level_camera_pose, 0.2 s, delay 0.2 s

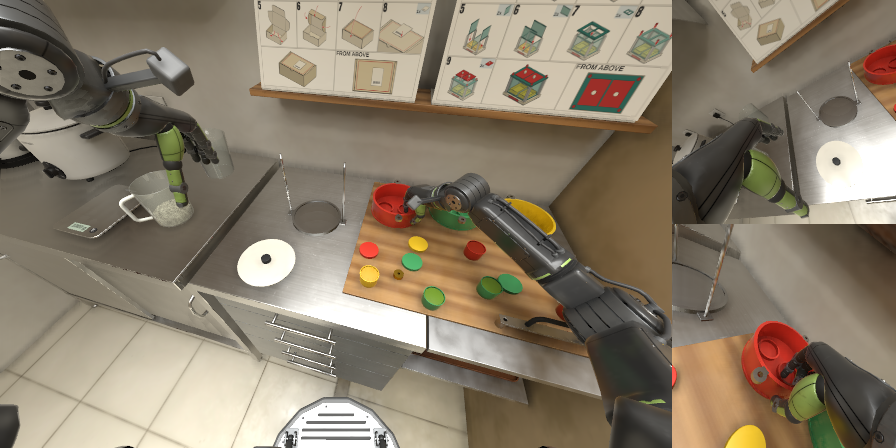R 219 482 500, -4 99 13, -25 -13 96, 17, tips 15 25 124, 15 70 125, 6 43 73, -10 40 62, -22 39 56. L -231 224 325, 0 100 0, 0 0 -100, 96, tips 15 12 123, 21 -106 124, 4 -106 125, -13 -107 122, -28 -104 102. Base. Head 0 46. Camera 541, 0 72 69, 100 0 0
R555620375496599513475487596017t500500500i500500500m500500500r500500500l500500500 L442556331500600500500500400096t500500500i500500500m500500500r500500500l500500500 B500500500 E500500

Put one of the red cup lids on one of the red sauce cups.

R555616375496599513475487596015i500499500m500500501r500500503l500501502
